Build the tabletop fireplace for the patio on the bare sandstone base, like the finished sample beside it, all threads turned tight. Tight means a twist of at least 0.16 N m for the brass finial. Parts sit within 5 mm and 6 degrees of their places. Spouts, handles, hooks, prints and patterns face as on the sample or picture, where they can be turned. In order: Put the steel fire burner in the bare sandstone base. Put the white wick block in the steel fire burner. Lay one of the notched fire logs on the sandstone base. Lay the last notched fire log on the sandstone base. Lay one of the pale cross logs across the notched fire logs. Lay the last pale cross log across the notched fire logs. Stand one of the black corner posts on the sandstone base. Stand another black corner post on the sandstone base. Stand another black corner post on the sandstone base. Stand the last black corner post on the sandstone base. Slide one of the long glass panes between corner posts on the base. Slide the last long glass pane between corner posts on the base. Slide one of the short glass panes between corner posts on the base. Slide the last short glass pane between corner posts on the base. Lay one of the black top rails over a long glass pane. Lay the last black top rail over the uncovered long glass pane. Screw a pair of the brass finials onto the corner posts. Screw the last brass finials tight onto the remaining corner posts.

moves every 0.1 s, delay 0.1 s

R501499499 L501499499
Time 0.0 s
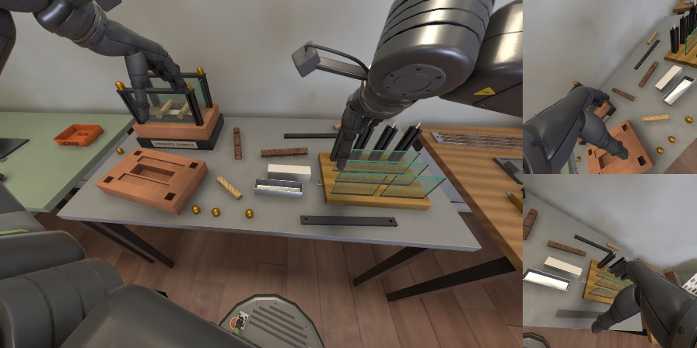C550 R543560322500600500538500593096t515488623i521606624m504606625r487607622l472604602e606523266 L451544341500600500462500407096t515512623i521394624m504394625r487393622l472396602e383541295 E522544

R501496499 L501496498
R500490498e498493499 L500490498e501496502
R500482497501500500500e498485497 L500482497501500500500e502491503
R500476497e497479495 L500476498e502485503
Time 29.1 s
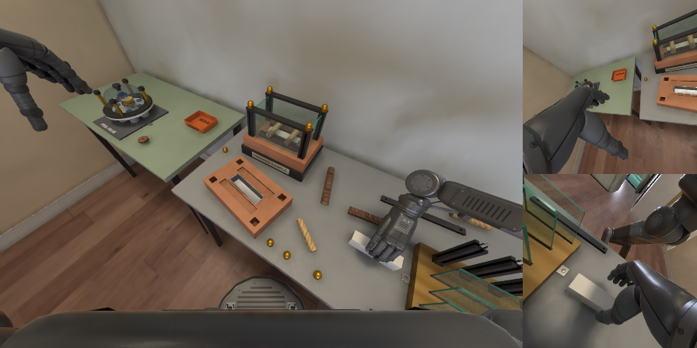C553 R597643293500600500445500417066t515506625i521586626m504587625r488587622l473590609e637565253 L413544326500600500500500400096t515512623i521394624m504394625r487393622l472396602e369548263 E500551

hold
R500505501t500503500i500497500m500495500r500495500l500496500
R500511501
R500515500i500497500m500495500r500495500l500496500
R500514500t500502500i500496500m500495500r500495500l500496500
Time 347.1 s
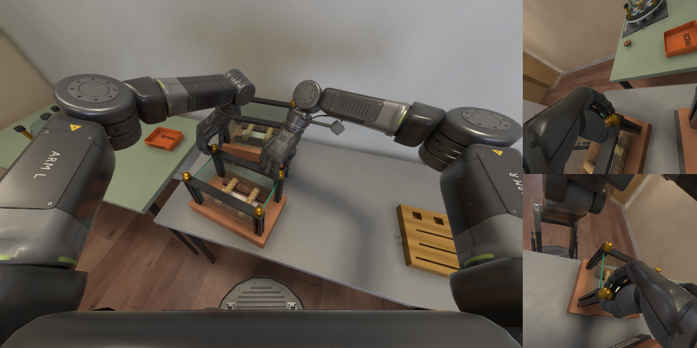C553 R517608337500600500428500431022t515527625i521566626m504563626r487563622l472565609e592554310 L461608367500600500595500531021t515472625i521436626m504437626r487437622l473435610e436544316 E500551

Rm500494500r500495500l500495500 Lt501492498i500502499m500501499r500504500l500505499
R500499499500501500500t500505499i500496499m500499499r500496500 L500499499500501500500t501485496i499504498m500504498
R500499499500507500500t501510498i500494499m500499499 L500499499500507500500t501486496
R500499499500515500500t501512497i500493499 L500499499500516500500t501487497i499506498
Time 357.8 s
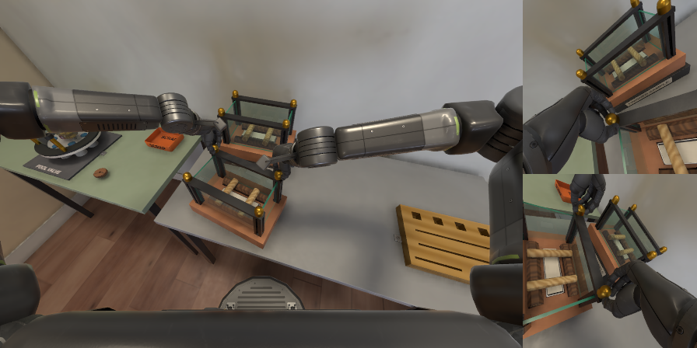C553 R518609337500600500482500598012t513533623i522565625m504554624r487557622l472559609e598541307 L462609367500600500464500407018t516469624i521436625m503436625r487441622l472439609e396532297 E500551

R499498500500531499500t506514496m501500500 L500498501500531500500e491517497
R498498500500531499500 L500498501500532500500e490529498
R498498500501531499500 L500498500500532500500e492539500
R498498500501532500500 L500498499501533500500e498542502
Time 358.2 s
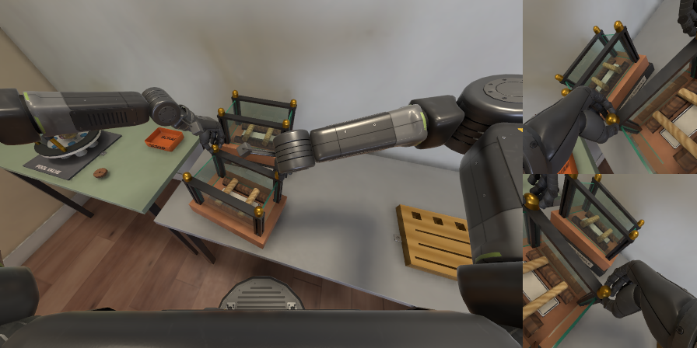C553 R518609337500600499521501598012t513532624i522565625m504554624r487557622l472559609e589541311 L461609367499600499431499427018t516469624i521436625m503436625r487441622l472439609e393538296 E500551

R498499500500536500500e465500510 L500498499501538499500e506542507
R498499500500542500500t507515496e459487509 L500498499500544499500
R499498500500546499500e459487507 L500499499500548500500
R499498500500550499500e461490505 L501499500501553500500
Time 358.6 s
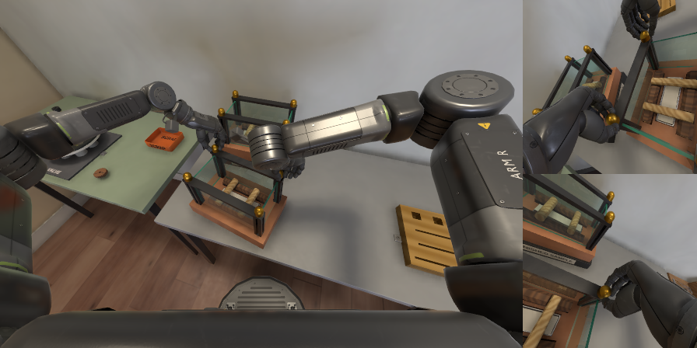C553 R518609337499600499566501575012t513533624i522565625m505554624r487557622l472559609e577540315 L461609367500600499404500472018t516469624i521436625m503436625r487441622l472439609e395554300 E500551

R499499500500544500500e469489502 L502498499501546500500
R499499500500525500500 L502498499500526500500
Lt499485495m501505498
Rt507513496i499487496
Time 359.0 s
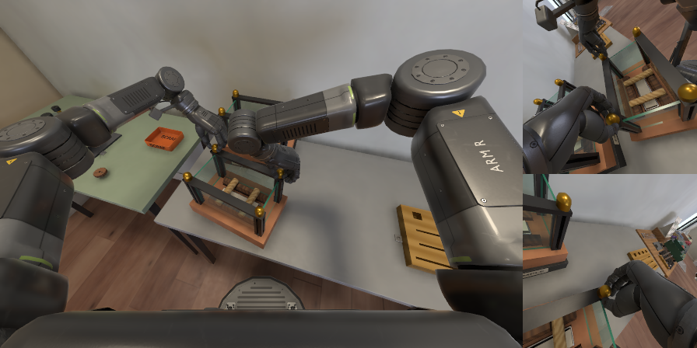C553 R517609336500600500596501528012t514533624i522566626m505554624r487557622l472559609e565535316 L461609367501600499405501531018t516469624i521436625m503436625r487441622l472439609e409556308 E500551

hold
Rt505511497i499490497 Lt500488496i499508498
R500498502500499500500t502504499i500496499 L501497499500499500500t500495499i500503500m500502500
R500497503500496500500t499500500i500501500m500501500 L501497499501496500500t501500500i500499500m500499500
